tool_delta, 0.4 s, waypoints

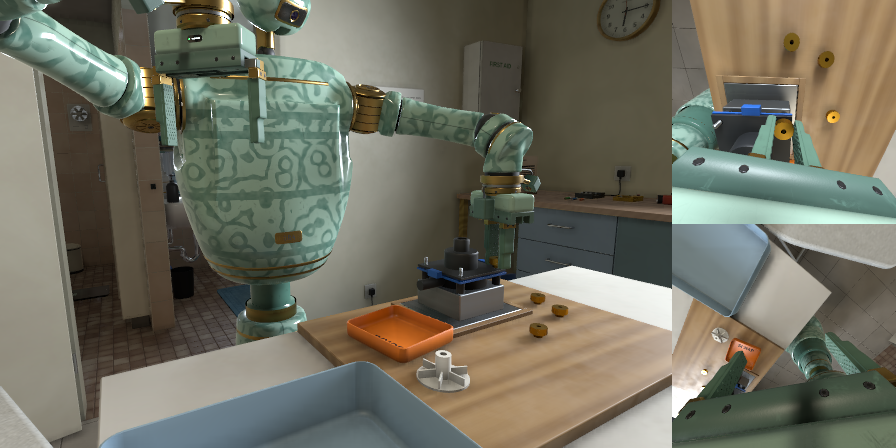R -154 -28 519, 0 100 0, -97 0 23, 110. L 286 191 712, 0 100 0, 30 0 -95, 24. Base. Camera 309, 0 17 99, 100 2 0

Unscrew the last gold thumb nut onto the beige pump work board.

R501500500500500499500 L498500499500500534515 B500500500
